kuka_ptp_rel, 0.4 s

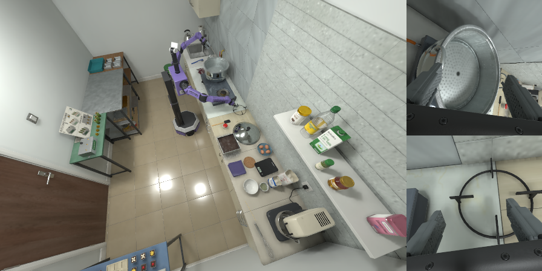R joints 106 67 48 71 105 23 -12, 663 -542 113, 72 0 -69, 1 -100 0, 94. L joints 121 59 78 62 111 85 -10, 648 365 452, 54 -61 -58, -4 -71 71, 94. Torso joints 751. Base. Camera -205 -1619 1553, 16 47 -87, 93 -38 -4

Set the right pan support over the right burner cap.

R: PTP_REL {A1 -4.02, A2 -0.82, A3 3.65, A4 -5.74, A5 5.54, A6 1.38, A7 -7.07}
L: PTP_REL {A1 0.01, A2 0.12, A3 0.01, A4 0.03, A5 0.01, A6 0.04, A7 -0.08}
